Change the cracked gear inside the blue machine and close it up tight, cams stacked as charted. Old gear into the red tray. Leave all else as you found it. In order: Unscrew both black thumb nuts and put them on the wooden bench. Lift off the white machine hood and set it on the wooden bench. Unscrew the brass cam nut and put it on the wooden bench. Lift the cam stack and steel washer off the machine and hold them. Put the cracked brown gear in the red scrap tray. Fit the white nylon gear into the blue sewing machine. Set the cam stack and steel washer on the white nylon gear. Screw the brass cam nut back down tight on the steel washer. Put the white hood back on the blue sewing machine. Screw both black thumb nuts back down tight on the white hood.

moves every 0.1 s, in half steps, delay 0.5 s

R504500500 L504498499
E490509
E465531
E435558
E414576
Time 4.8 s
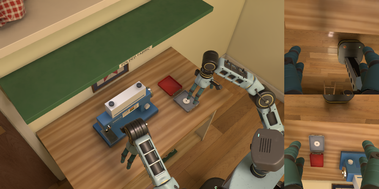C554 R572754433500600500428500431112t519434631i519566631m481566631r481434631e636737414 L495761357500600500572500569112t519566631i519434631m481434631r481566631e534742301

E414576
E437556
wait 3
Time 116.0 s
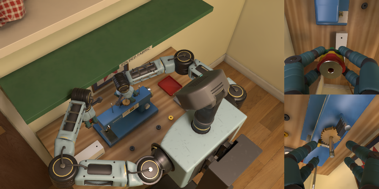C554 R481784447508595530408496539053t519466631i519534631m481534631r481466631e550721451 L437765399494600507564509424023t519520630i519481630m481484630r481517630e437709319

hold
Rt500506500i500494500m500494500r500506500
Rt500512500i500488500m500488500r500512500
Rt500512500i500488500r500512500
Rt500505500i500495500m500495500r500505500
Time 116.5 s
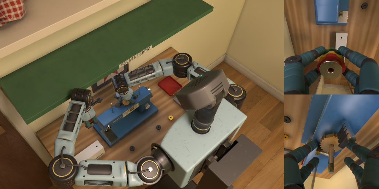C554 R481789447512596526408500539053t519466631i519534631m481534631r481466631e549725450 L437765399494600507564509424023t519520630i519481630m481484630r481517630e437709319

Rt500503498i500495498m500498499r500502499
Rt500506498i500489497m500494498r500506498
Rt500509497i500485496m500491497r500509497
hold
Rt500511497i500484496m500492498r500508498
Rm500495499r500505499 Li501514495m501509497r501490497
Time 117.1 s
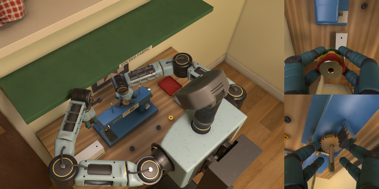C554 R481789447511596526408500539039t519473632i519528632m481524631r481477631e549725450 L437765399494600507564509424023t519520630i519481630m481484630r481517630e437709319

hold
hold
R504468498505500507500 Li501514495m501509497r501491497
R504434498509500511500e512460513 Li501514495m501509497r501491497
R506402500511500509500 Li501514495m501509497r501491497
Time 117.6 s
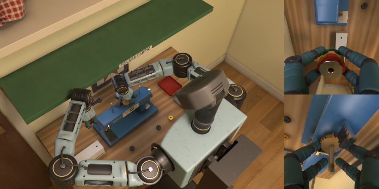C554 R481789447511596526408500539037t519474631i519527631m481514628r481486628e549725450 L437765399494600507564509424023t519520630i519481630m481484630r481517630e437709319

R509386502 Li501514495m501509497r501491497
R524390515503502503500 Li501514495m501509497r501491497
R545404533502506501500 Lt499490497i501514495m501509497r501491497
R576434559499510502500 Li501514495m501509497r501491497
R603464580498512499500e597484556 Li501514495m501509497r501491497
R621486593498514499500e614492558 Li501514495m501509496r501491497
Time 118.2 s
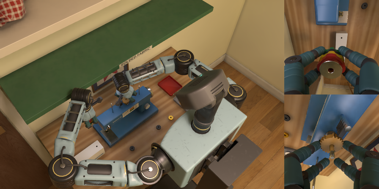C554 R481781447508595530408495538037t519474631i519527631m481512627r481488628e550720451 L437765399494600507564509424023t519520630i519481630m481484630r481517630e437708319

R628496599498516499500e622496551 Lt499491497i501514495m501509496r501491497
R631498599498516499500e627502542 Li501514495m501509496r501491497
R631498599500516500500e630504532 Li501513495m501509497r501491497
R631500599502516501500e627506521 Li501513495m501509497r501491497
R631502599503518503500e630508511 Li501513495m501509497r501491497
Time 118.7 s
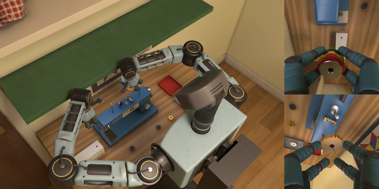C554 R490764455507595531409493542037t519474631i519527631m481512627r481488628e561712458 L437765399494600507565509424023t519520630i519481630m481484630r481517630e437708319

R630512598505518504500e625512502 Lt499490497i501514495m501509497r501491497
R625526597505520507500e619520493 Li501514495m501509497r501491497
R616550592505520504500e600522488 Li501514495m501509497r501491497
R603576586503520503500 Li501514495m501509497r501491497
R582604573502520501500 Li501514495m501509497r501491497
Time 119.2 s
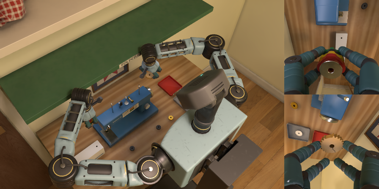C554 R516763475509595529414493551037t519474631i519527631m481512627r481488628e587712467 L437765399494600507564509424023t519520630i519481630m481484630r481517630e437708319

R562624560499518502500 Li501514495m501509497r501491497
R542640546493516496500 Li501514495m501509497r501491497
R527650536489516491500 Li501514495m501509497r501491497
R517654530486516488500 Li501514495m501509497r501491497
R510652525488514490500e430552508 Li501514495m501509497r501491497
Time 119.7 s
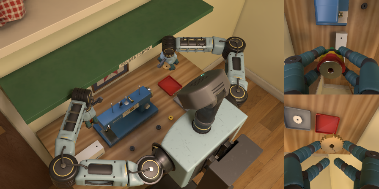C554 R540770494510595530422488562037t519474631i519527631m481512627r481488628e610716466 L437765399494600507564509424023t519520630i519481630m481483630r481517630e437709319

R507634519491512492500
R507612514497510497500
R503588508500508500500
R503566503
R500540500
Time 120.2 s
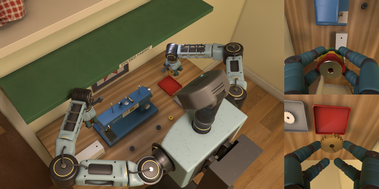C554 R549798505517596523430495571037t519474631i519527631m481512627r481488628e609725466 L437765399494600507564509424023t519520630i519481630m481483630r481517630e437709319

hold
hold
hold
hold
hold
